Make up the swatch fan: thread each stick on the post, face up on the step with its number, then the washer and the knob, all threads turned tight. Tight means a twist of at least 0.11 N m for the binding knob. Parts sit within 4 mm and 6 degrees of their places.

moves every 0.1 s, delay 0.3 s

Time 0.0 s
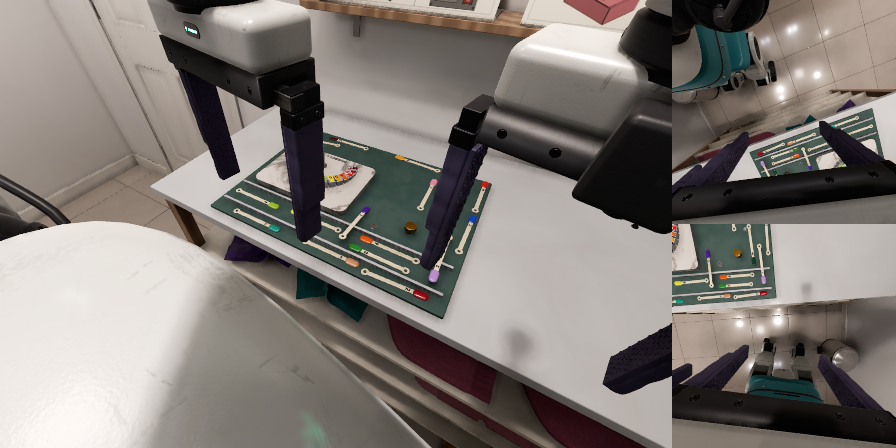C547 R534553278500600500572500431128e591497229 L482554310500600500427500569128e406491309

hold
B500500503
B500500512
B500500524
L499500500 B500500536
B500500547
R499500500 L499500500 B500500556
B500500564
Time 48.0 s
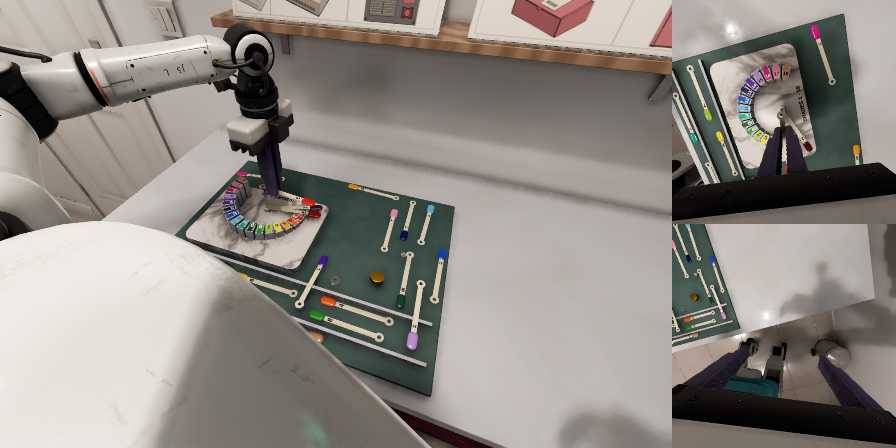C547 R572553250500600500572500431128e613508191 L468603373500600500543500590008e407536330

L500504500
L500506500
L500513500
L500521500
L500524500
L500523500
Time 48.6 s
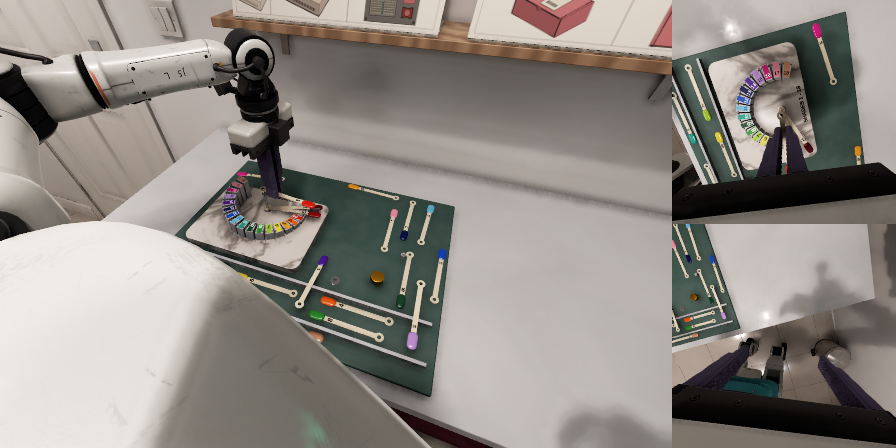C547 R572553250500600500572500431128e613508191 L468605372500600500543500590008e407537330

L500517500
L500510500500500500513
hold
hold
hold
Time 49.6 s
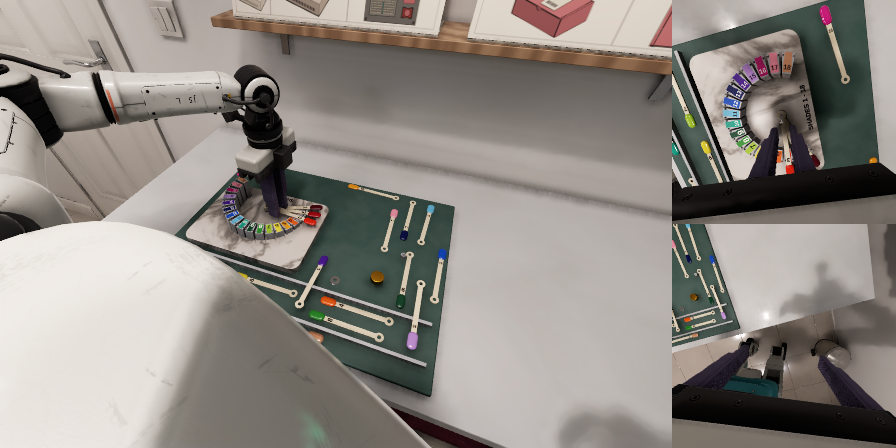C547 R572553250500600500572500431128e613508191 L468617372500600500543501590021e407538330

L502488498500503500500
L507483491500513500500
L513482483500524500500
Re500500501 L520488474500537500500e503495502
L526496467500547500500
L529499464500552500500
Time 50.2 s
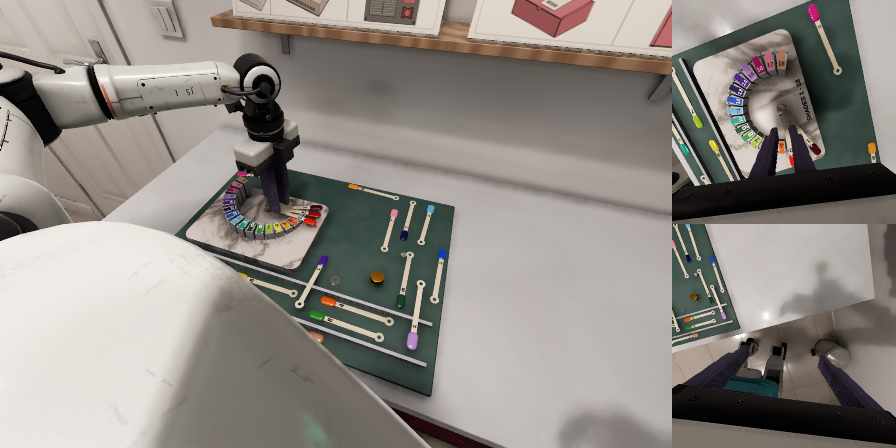C547 R572553250500600500572500431128e613508191 L471610369500600500560500580021e407538330

L529501462499554500500
L530500462499554500500
L530500463500554500500
Re500500500 L530500463500554500500e523497513
L529500463499554500500e527496513
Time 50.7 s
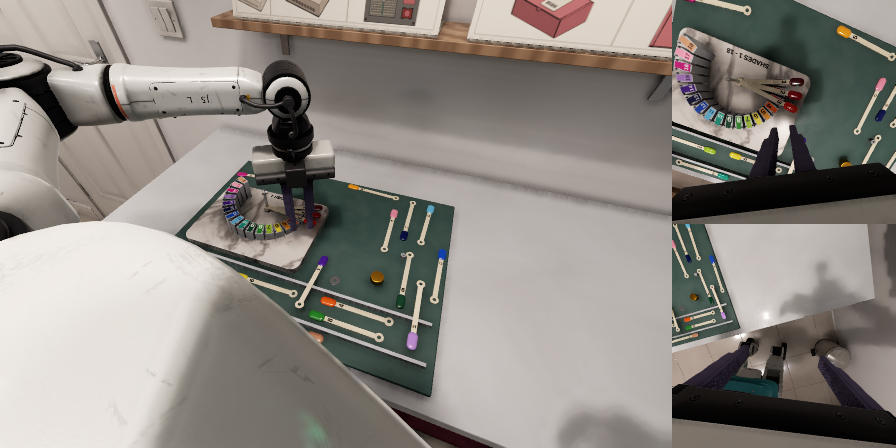C547 R572554250500600500572500431128e613508191 L487609349500600500600500496021e413537334

L529500463499554500500e530498513
L530501463499554500500e533501514
L530502463499554499500e537501511
L529504463499553499500e539501510
L526511467500548500500e539502508
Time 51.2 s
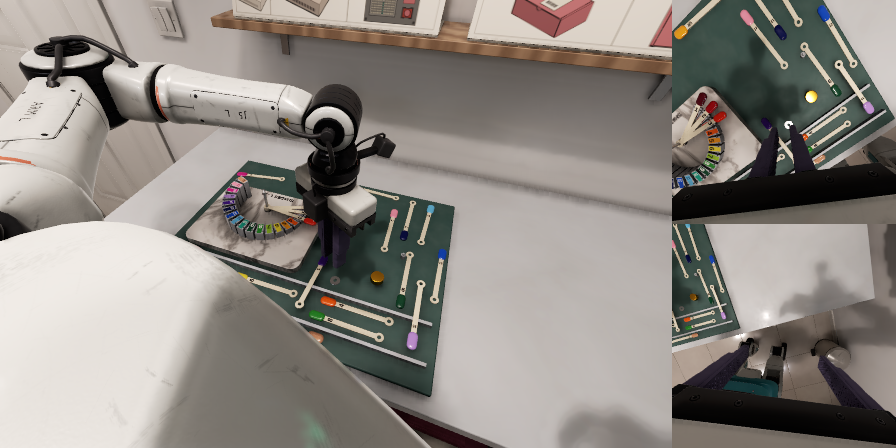C547 R572553250500600500573500431128e613508191 L504609327499600500539501408021e430536342

L522517472500541500500
L515515481499527499500
L508510490499514499500
L503506497
L500504499
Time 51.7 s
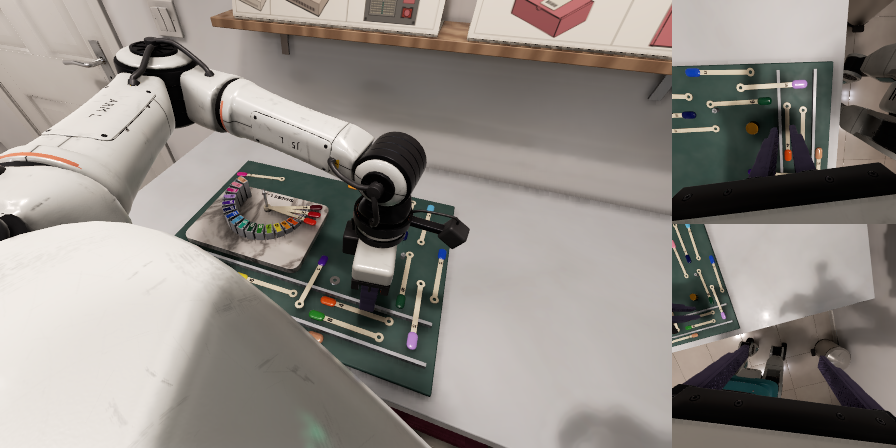C547 R572553250500600500572500431128e613508191 L515615312499600500470500405021e449538345

hold
L500500500500500500500
L500500501
hold
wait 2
L498502497496499501493
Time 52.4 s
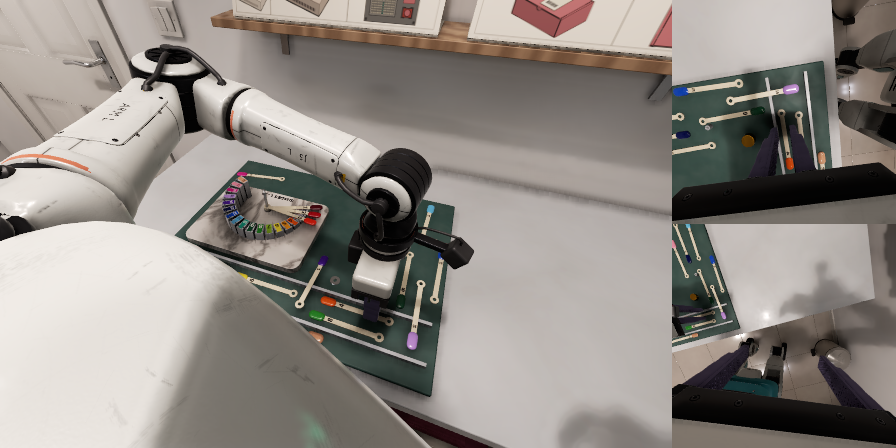C547 R572553250500600500572500431128e613508191 L516617312500600500465500406021e450539345

L497504494493499503500
L497506496493500503500
L499508498495500502500
L499509499
L500509499
L500506500
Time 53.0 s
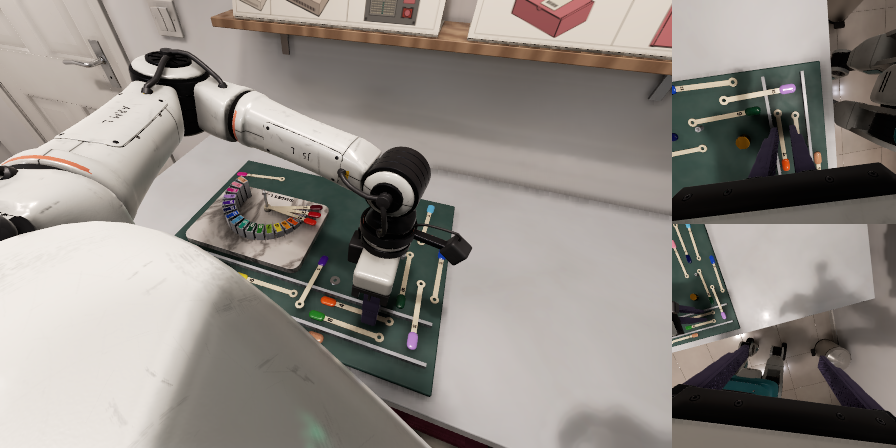C547 R572553250500600500572500431128e613508191 L515619310497600492466491406014e449541345

L500504500
hold
L500501500
L499501498
L498501495
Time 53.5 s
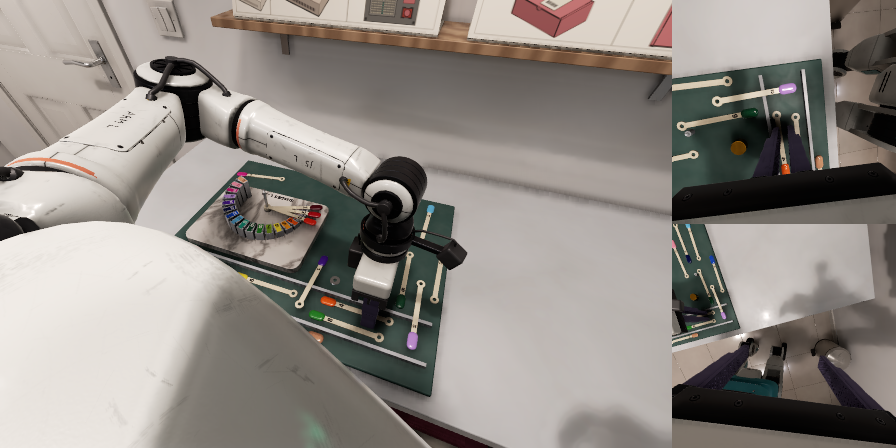C547 R572553250500600500572500431128e613508191 L515623310496599491466490406014e450542345

L498501493
L498501493
hold
L499500498
L499497499501500499500
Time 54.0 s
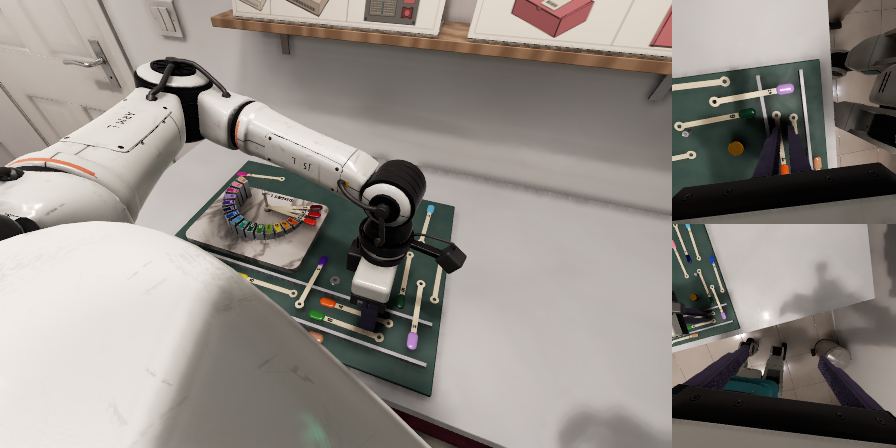C547 R572553250500600500572500431128e613508191 L515622308497600491466490406014e450543345

L500494501504500498500
L502493505506500498500
L503495509506500498500
L502498507504500499500
L501500503502500499500
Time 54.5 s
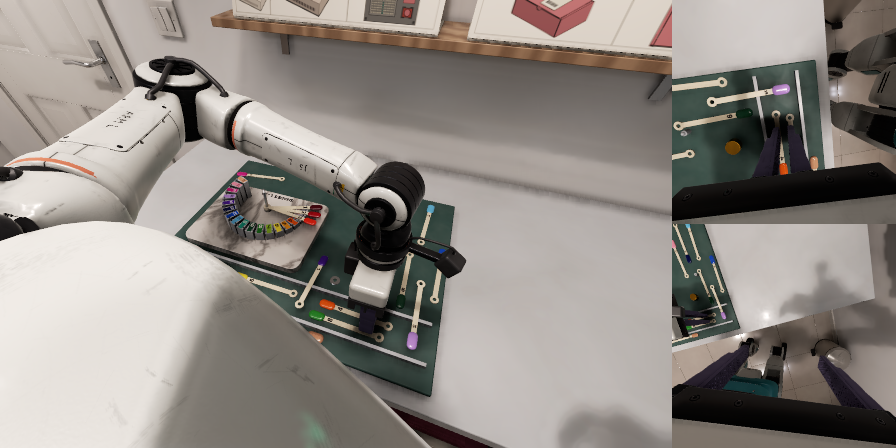C547 R572553250500600500572500431128e613508191 L514621308498600495466494406014e450542345

L501501500
L500501500
hold
hold
L501504499500501500500
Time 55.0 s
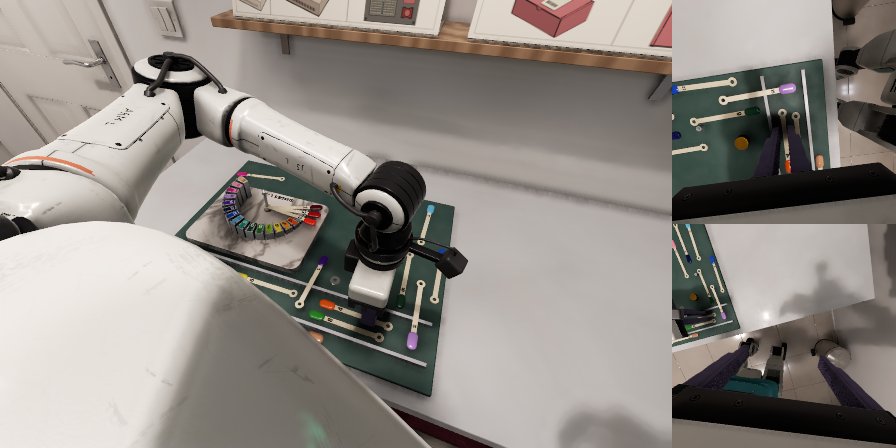C547 R572553250500600500572500431128e613508191 L515620310500600500466500406014e450541345

L501507499500502500500
L500507500500502500500
L500506500
L500504500
hold
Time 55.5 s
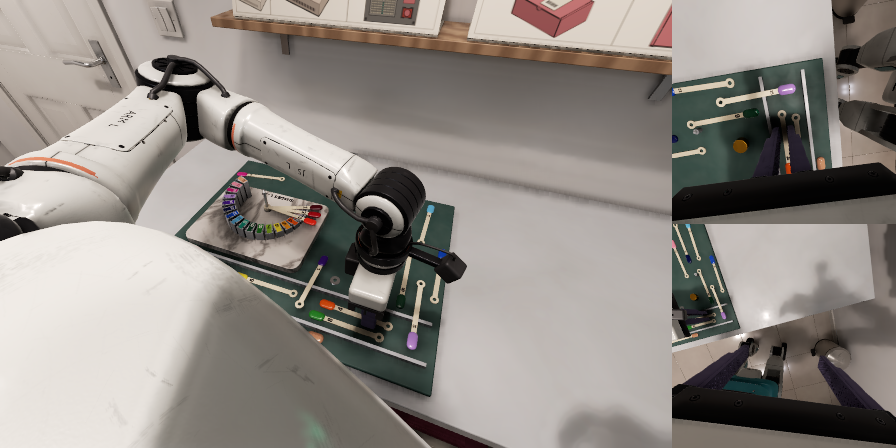C547 R572553250500600500572500431128e613508191 L515623310500600500464500407014e450542345

L500501500500500500486
hold
hold
hold
hold
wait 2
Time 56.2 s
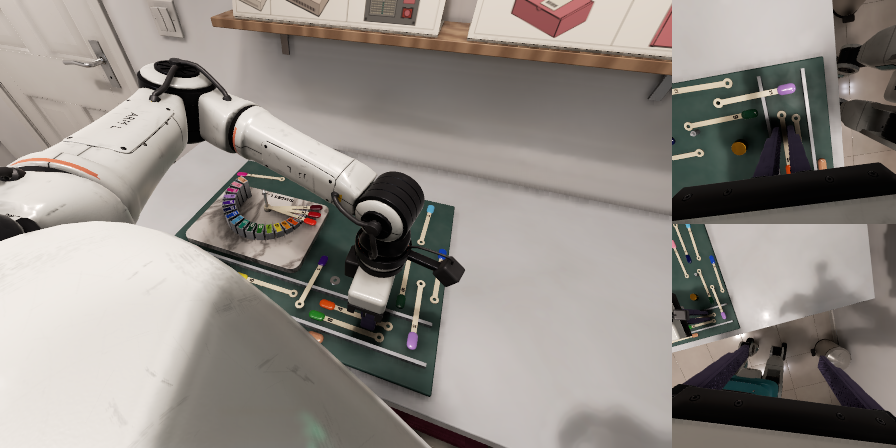C547 R572553250500600500572500431128e613508191 L515623310500600500464500407008e450543345

hold
L500496499
L500489500
L499475502500498500500e496484501
L496463505500493500500
L488459515500480501500
L479464526500466501500
L473477534500455500500
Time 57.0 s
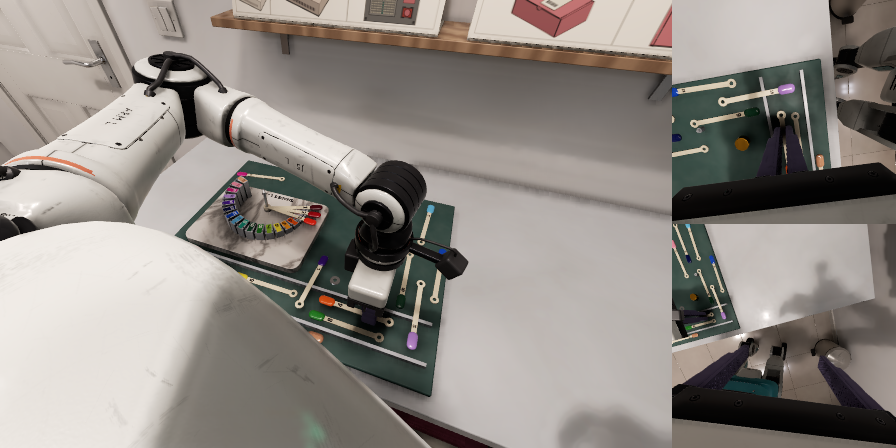C547 R572553250500600500572500431128e613508191 L515615310501600500466500406008e448537345

L469490538500448500500
L468497540500446501500
L468500540500446501500
L469501541500446501500e467500485
L468501541501446501500e471499485
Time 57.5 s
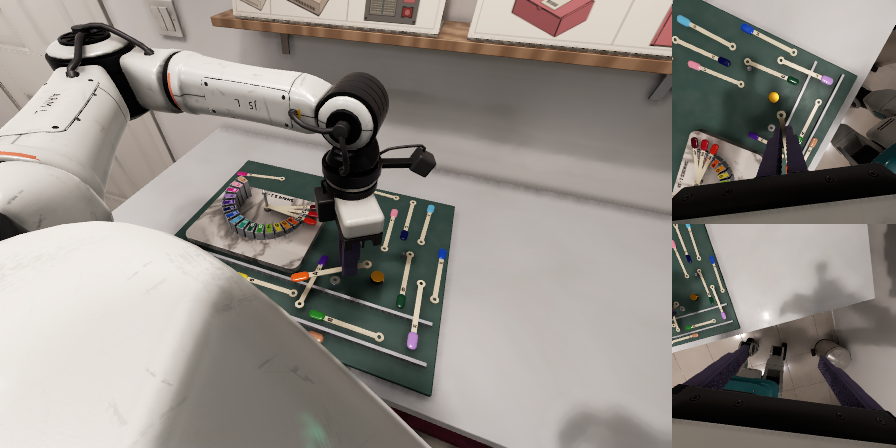C547 R572553250500600500572500431128e613508191 L500602329500600499550499414008e426534340

L468500540501446501500
L469500540501446500500
L469500540501446500500
L469500540500447501500
L470500538500450501500
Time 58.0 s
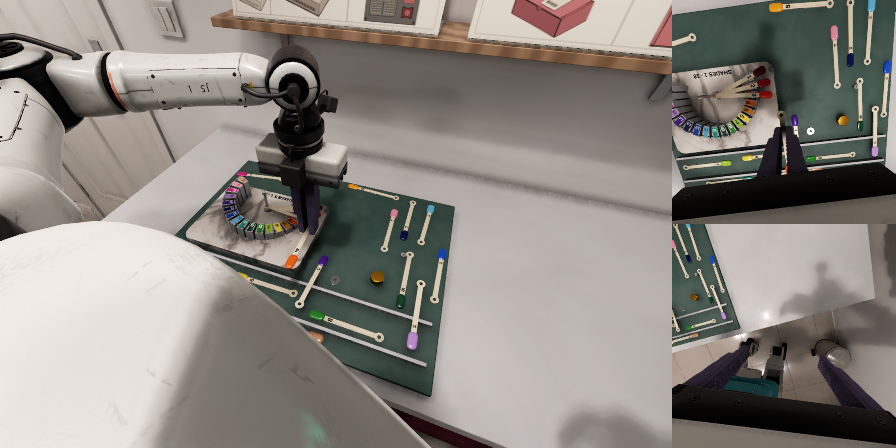C547 R572553250500600500572500431128e613508191 L484602349500600499599500489008e410535332

L473500534501455501500
L482500523501469500500
L491500512501484500500
L497501505501493501500
L499502502
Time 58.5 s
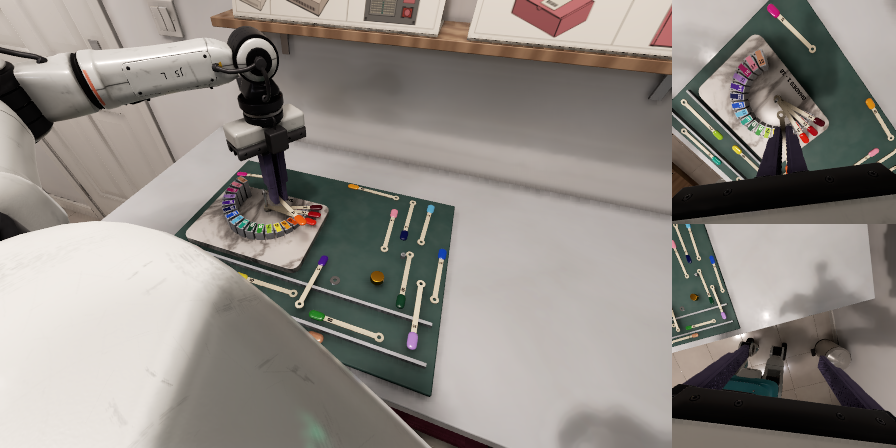C547 R572553250500600500572500431128e613508191 L469602369500600499569500572008e405536329

hold
hold
hold
L500501500
L500502500
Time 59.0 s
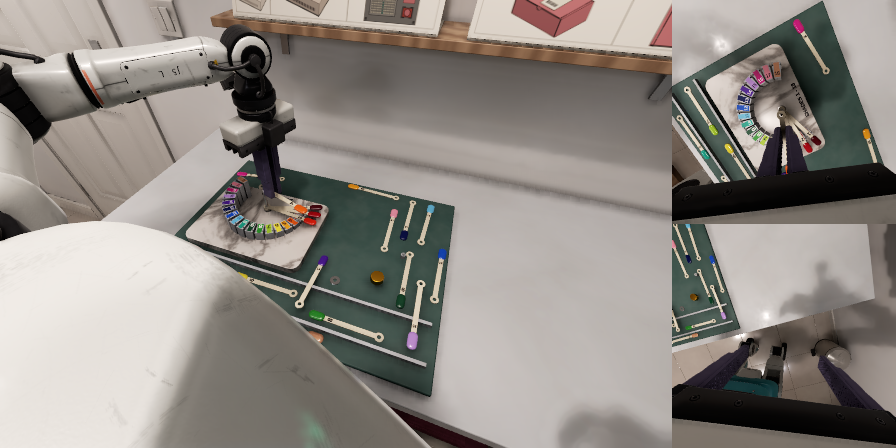C547 R572553250500600500572500431128e613508191 L467603371500600500562500579008e405536329

L500504500
L500506500
L500513500
L500520500
L500523500
L500522500
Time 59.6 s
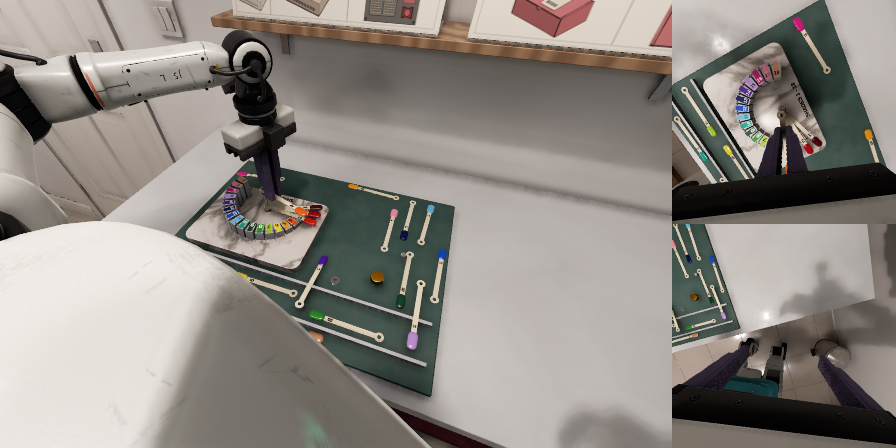C547 R572553250500600500572500431128e613508191 L467606371500600500562500578008e405537329

L500516500
L500509500500500500510
hold
L500501500
hold
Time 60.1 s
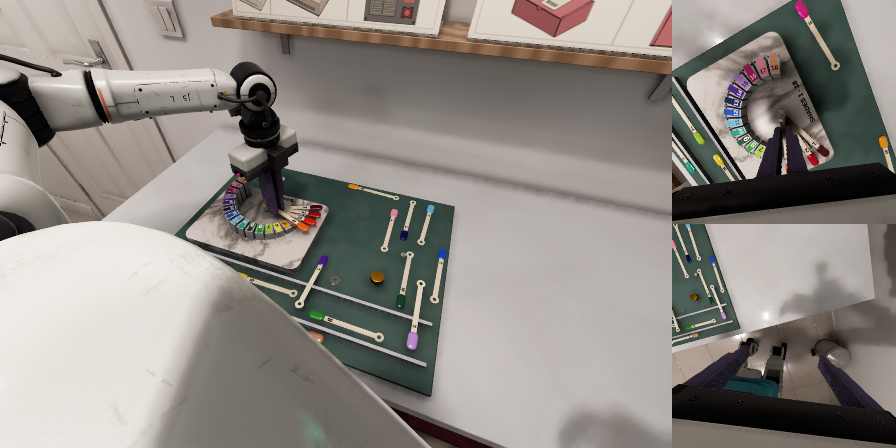C547 R572553250500600500572500431128e613508191 L467616371500600500562500578008e406538329

hold
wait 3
L500494500500501500500
L502488501500503500500
L507484503500510500500
L515483505500519500500
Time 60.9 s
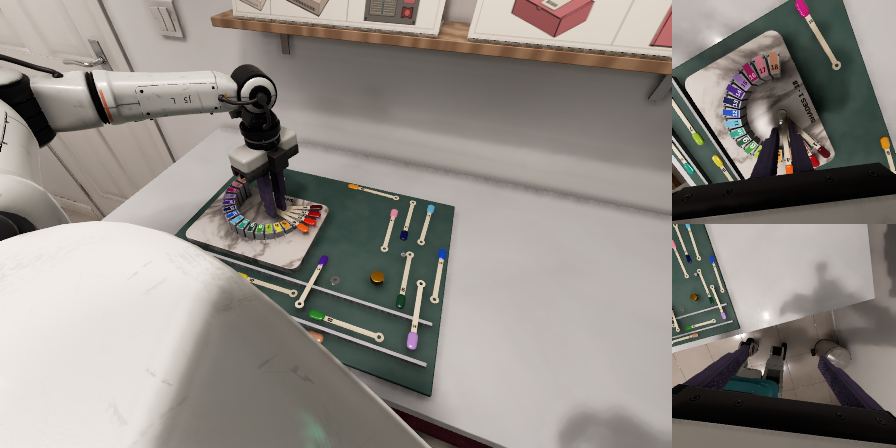C547 R572553250500600500572500431128e613508191 L467616371499600500562500578018e406538329

Re500500501 L525489509500531500500e520494514
L533497512500543500500
L538500514500550500500
L540501514500553500500
L541500515500554500500
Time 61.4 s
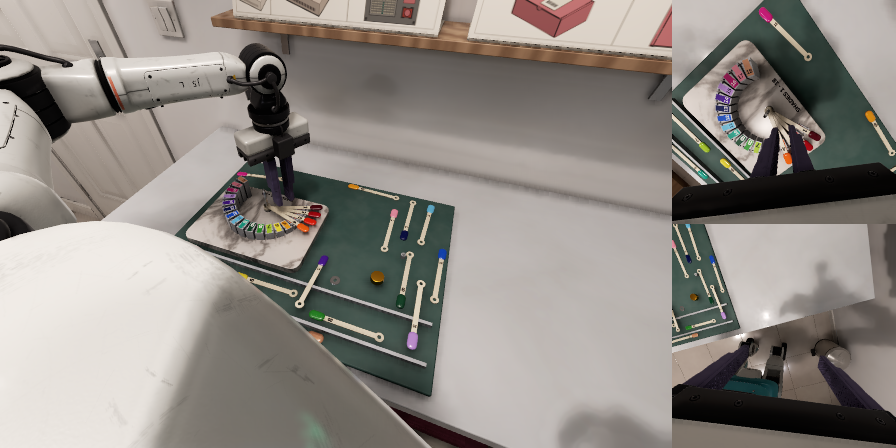C547 R572553250500600500572500431128e613508191 L476609374500600500587500550018e415536335

L541500515500554500500
L542500514501554499500
Re500500500 L541500514501555499500e542498509
L541500515501555499500e545497507
L542499516501554499500
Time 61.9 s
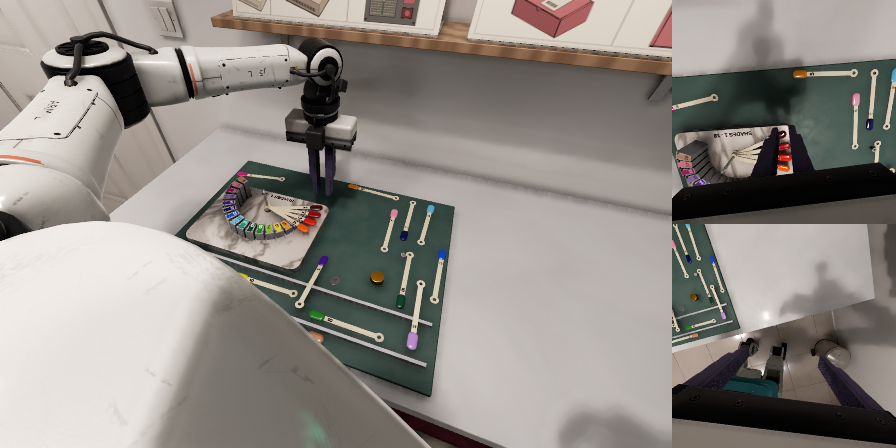C547 R572553250500600500572500431128e613508191 L498609382499600499589500454018e437537343

L541501515501554500500
L539504514501552500500
L534512512501545500500
L526518510502536499500
L516516507502523499500
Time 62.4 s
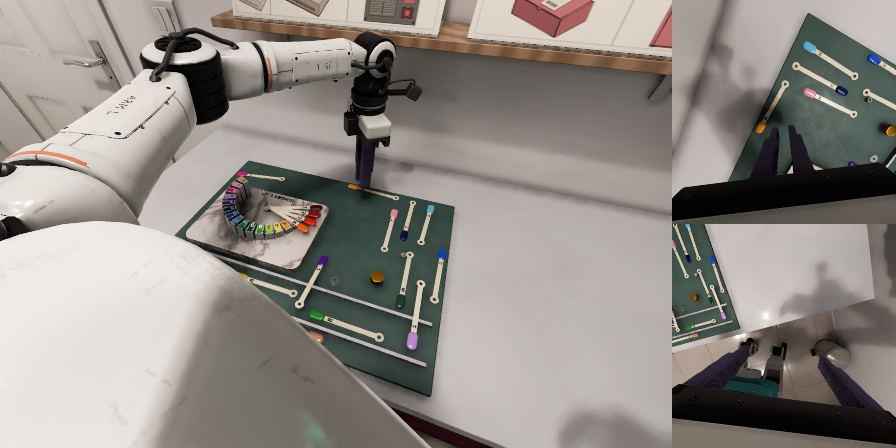C547 R572553250500600500572500431128e613508191 L520610390500600500507500400018e464537345

L507510504501511500500
L503505502
L501503500500501500500
L500502500
hold
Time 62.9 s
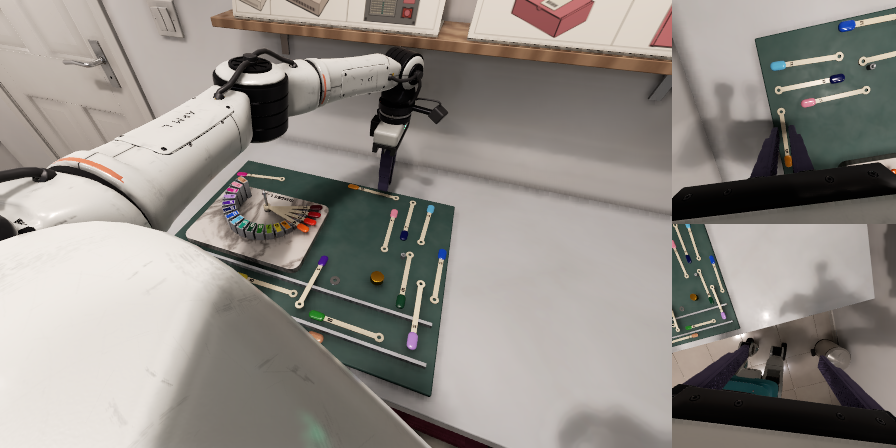C547 R572553250500600500573500431128e613508191 L531616393500600501461501408018e476541342

hold
hold
L499506501
L499511501499499500500
L500514500
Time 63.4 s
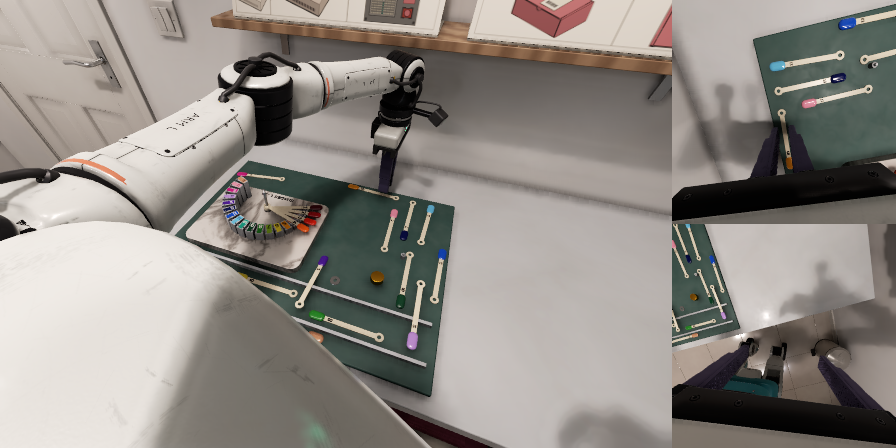C547 R572553250500600500572500431128e613508191 L531617393500600501460501408018e476541342

L500513499
L500509499
L500504501
hold
L500501500
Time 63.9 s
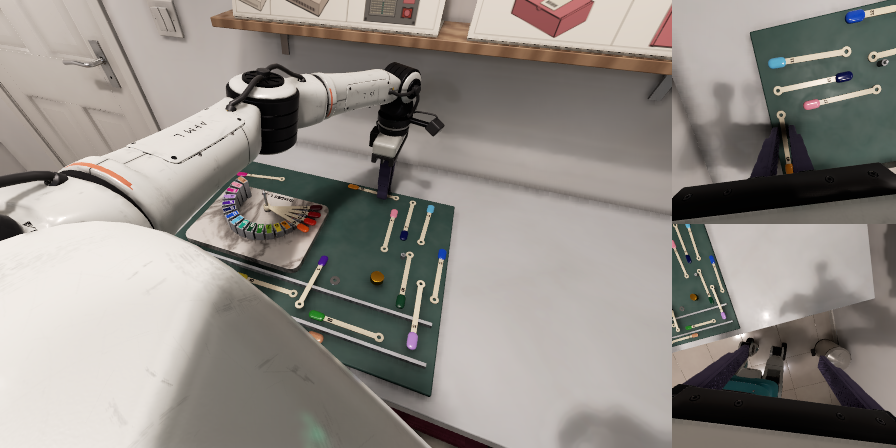C547 R572553250500600500572500431128e613508191 L530623393500600500461500408018e478545341

hold
L500501500500500500482
hold
hold
hold
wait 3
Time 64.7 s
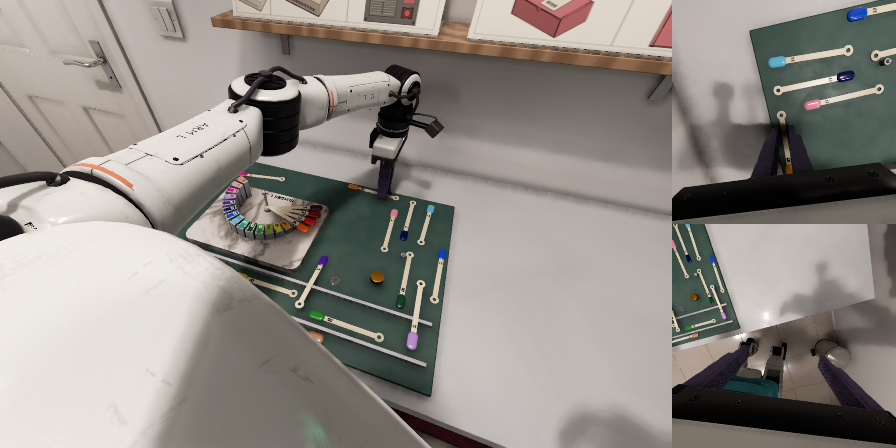C547 R572553250500600500572500431128e613508191 L531623393500600500461500408008e478545341

hold
L500496500
L500489500
L499474500502498499500
L496462498503495499500
L486459495500485500500
L477464491497473500500
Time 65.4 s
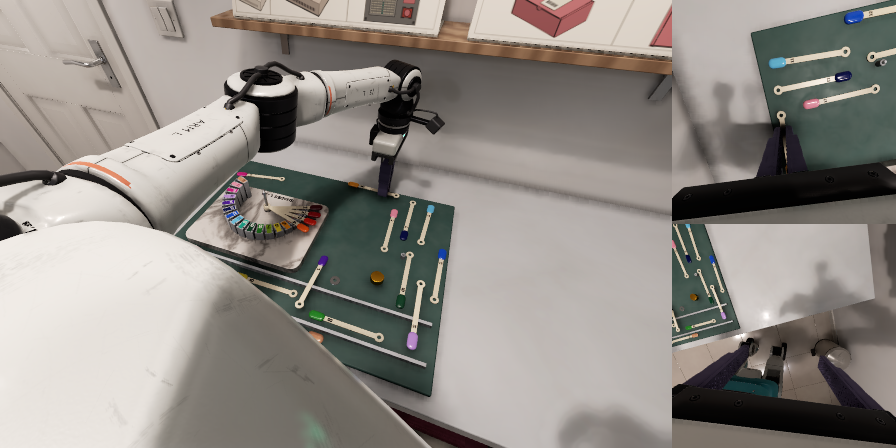C547 R572553250500600500572500431128e613508191 L530618393501600501462501408008e475542342

L467477488497461500500
L458490485498452500500
L454497483499447500500
L454499483499446500500e449496496
L455501483499445500500
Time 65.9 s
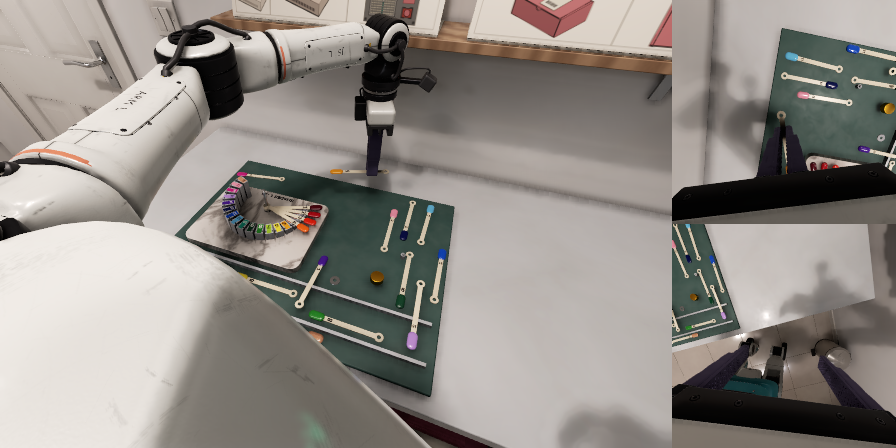C547 R572553250500600500572500431128e613508191 L516603388500600501518501402008e454534345

L454501482499445500500
L454500483499445500500
L454500483499445500500
L455501483499446500500
L456501484499447500500
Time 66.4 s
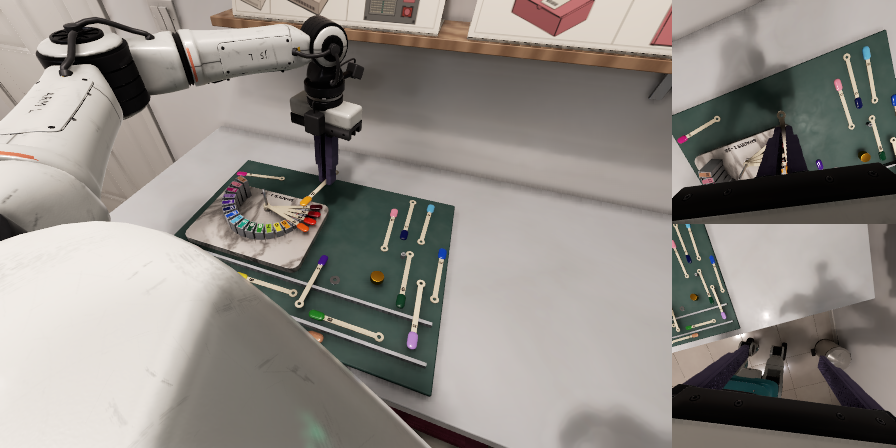C547 R572553250500600500572500431128e613508191 L491602379500600501594500465008e426534340

L460500485499453501500
L467500488499461501500
L480500492499475500500
L490500496499487500500
L496501499
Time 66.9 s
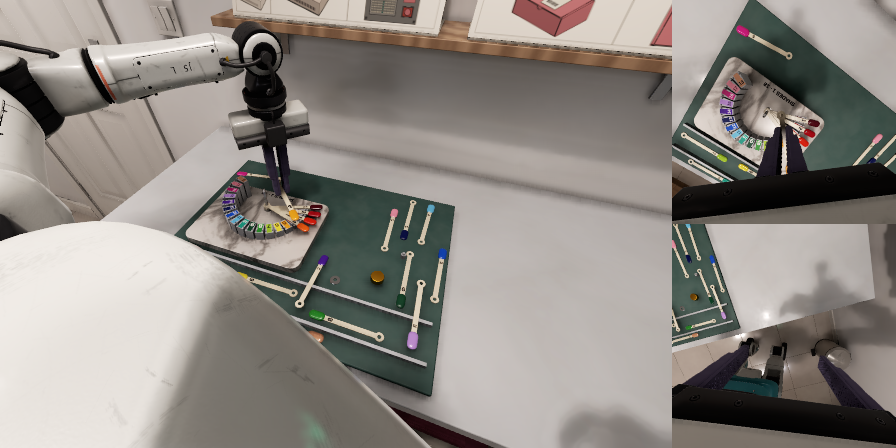C547 R572553250500600500572500431128e613508191 L469602371500600501585500553008e406536329

L499502500
L500502500
L501501500500500500500
hold
hold
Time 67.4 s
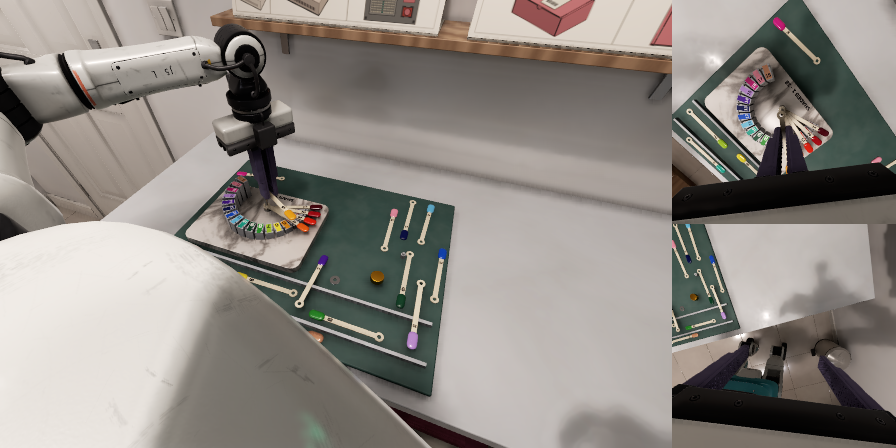C547 R572553250500600500572500431128e613508191 L466603369500600500578500562008e404536327

hold
L500501500
L500502500
L500504500
L500506500
L500512500
L500519500
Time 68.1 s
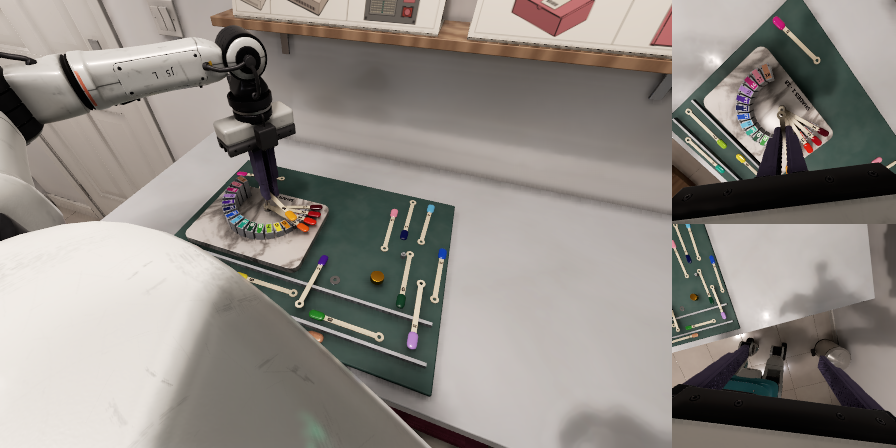C547 R572553250500600500572500431128e613508191 L466603370500600500578500562008e404536327

L500522500
L500521500
L500515500
L500508500501500500510
L500503500
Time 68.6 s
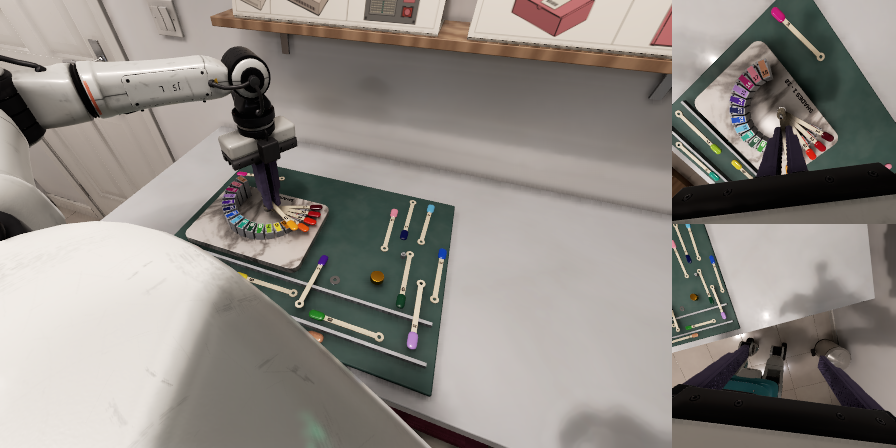C547 R572553250500600500572500431128e613508191 L466612369500600499578500562008e404537328

hold
hold
hold
hold
hold
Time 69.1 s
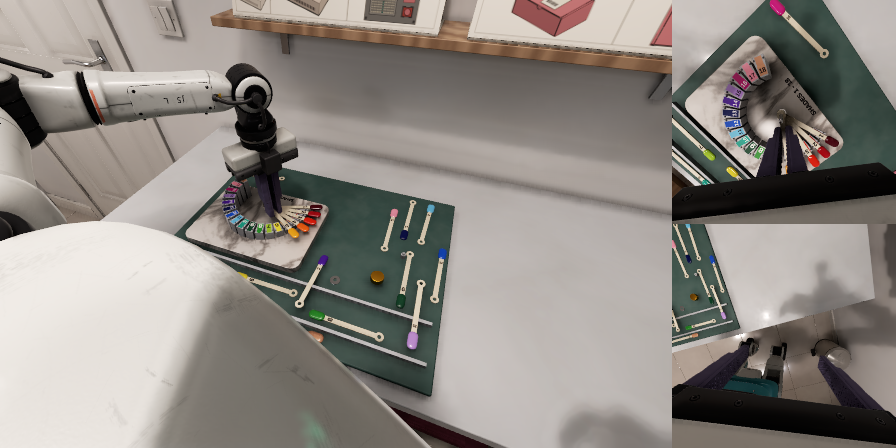C547 R572553250500600500572500431128e613508191 L466615369500600500578500562016e404537328

hold
L500494500
L500488498500503500500
L501485493500512500500
L502486487499522500500
L503491479499535500500
L503497472500546500500
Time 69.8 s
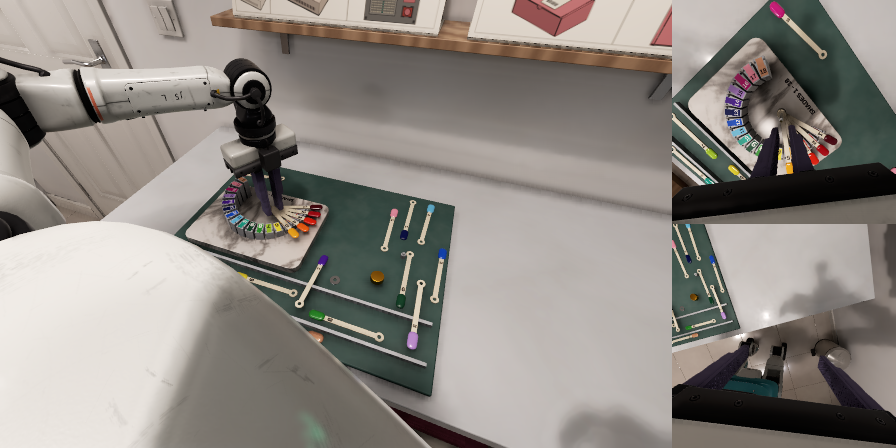C547 R572553250500600500572500431128e613508191 L466612369500600500581500559018e403537327

L503500469500551500500
L504500468500553500500
L504500468500554500500
L504501468499554500500
L504500468499554500500
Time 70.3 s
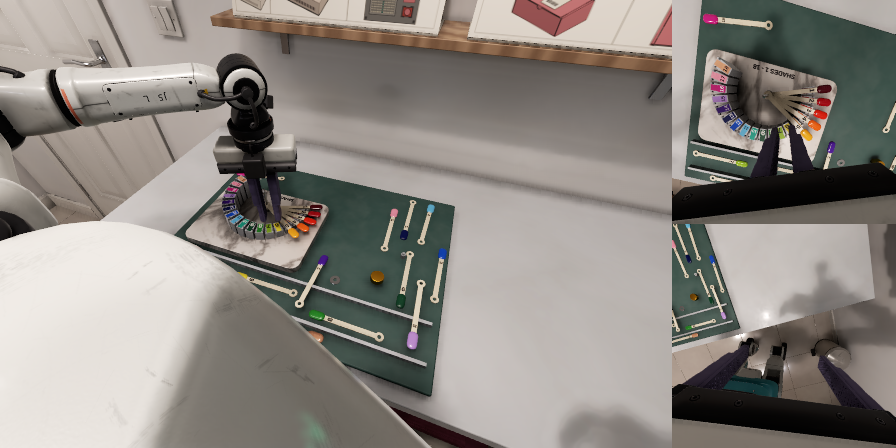C547 R572553250500600500572500431128e613508191 L468609355500600500599500485018e399537323

L504500468499554500500
L504502468500554500500
L504505469500553500500
L503511472499547500500
L503517477499539500500
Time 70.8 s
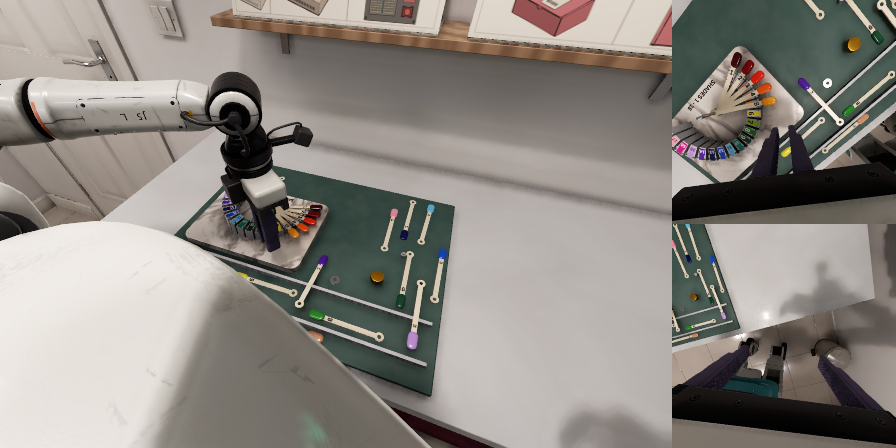C547 R572553250500600500572500431128e613508191 L470609336500600501529501404018e397536321

L502516485499526500500
L501510492500513500500
L500506497500505500500
hold
L500501501
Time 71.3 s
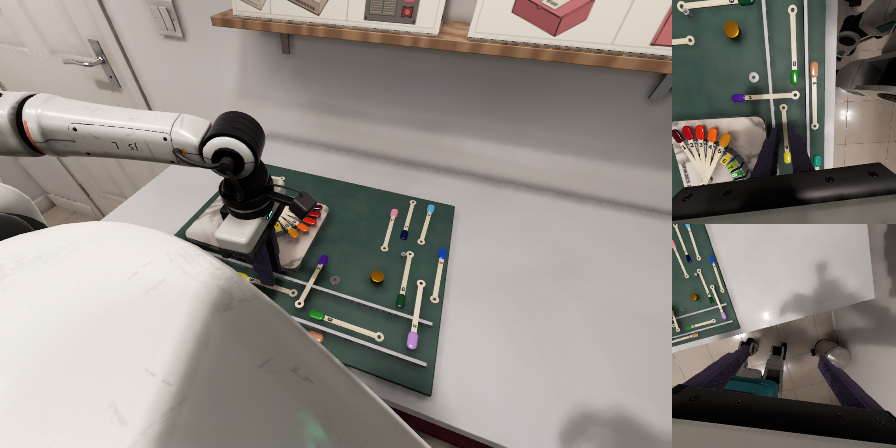C547 R572553250500600500572500431128e613508191 L471615326500600500469500405018e397537321

hold
L500501500
hold
hold
hold
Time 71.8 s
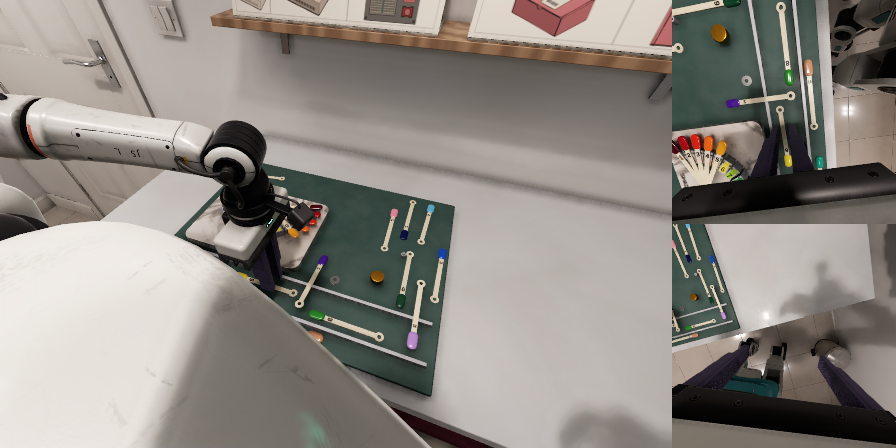C547 R572553250500600500572500431128e613508191 L471617325500600500467500406018e397537321

L500505500
L500511500
L500513500
L500512500
L500509500
L500505500
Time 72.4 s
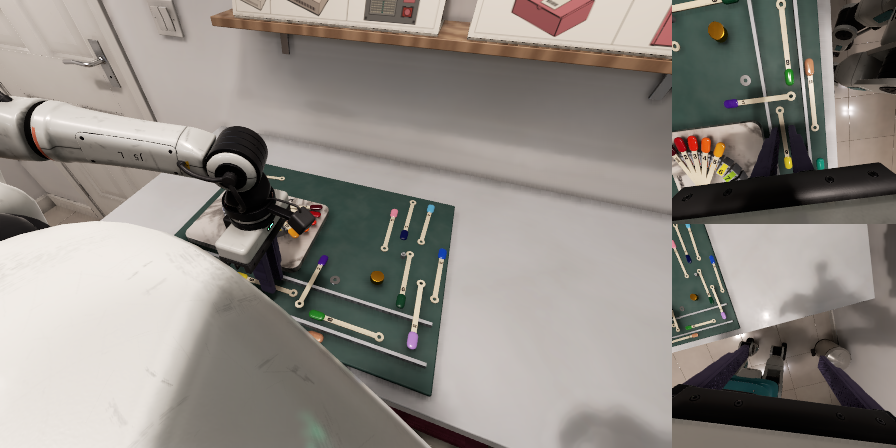C547 R572553250500600500572500431128e613508191 L471621325500600500467500406018e398537322

L500502500
hold
L500501500500500500482
hold
hold
hold
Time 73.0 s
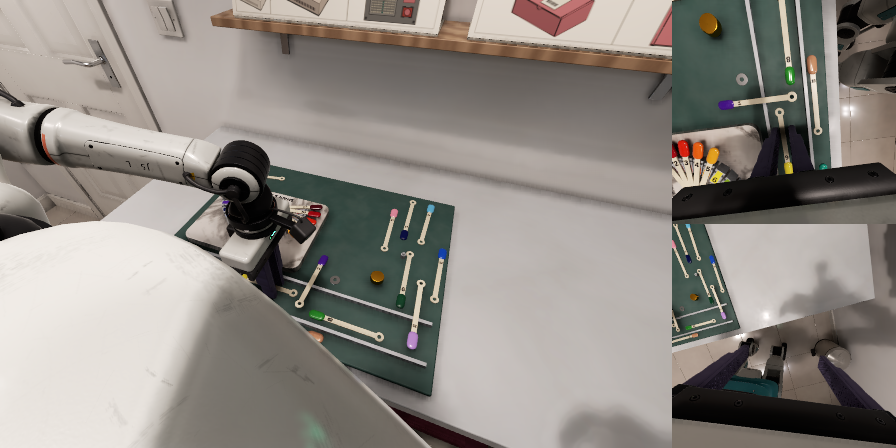C547 R572553250500600500572500431128e613508191 L471623325500600500467500406018e398538323

hold
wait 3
L500496501
L500489501500499500500
L500475501500498500500
L500462504500494500500
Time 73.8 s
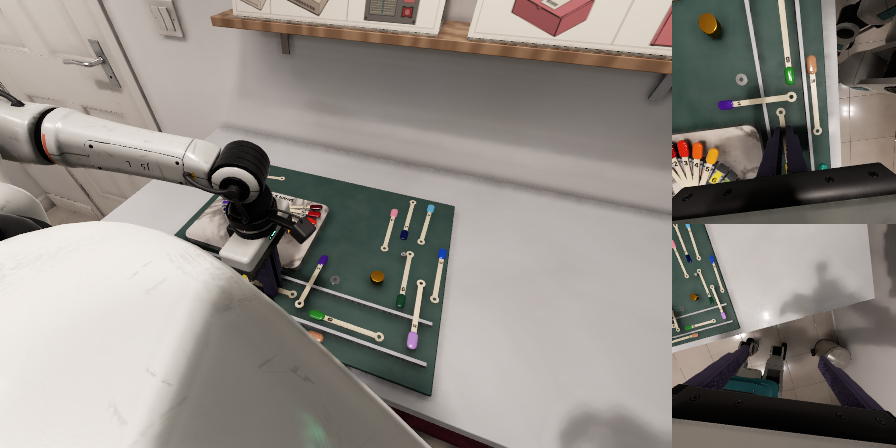C547 R572553250500600500572500431128e613508191 L471623325500600500467500406008e398537323

L498460511500482500500
L496464519500469500500
L496477527499457500500
L495490532499449501500
L495497534500446501500
